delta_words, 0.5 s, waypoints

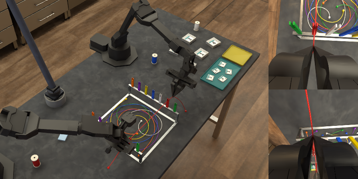R -19 1112 723, 23 93 27, -77 1 63, 0. L 218 1117 1019, -27 91 -32, -78 0 63, 1. Camera 1231, 2 73 68, 100 -3 0

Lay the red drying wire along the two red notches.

R left 3 down 6 near 11 cw 1 tipleft 1 open 27 L right 7 down 2 away 4 ccw 1 open 26
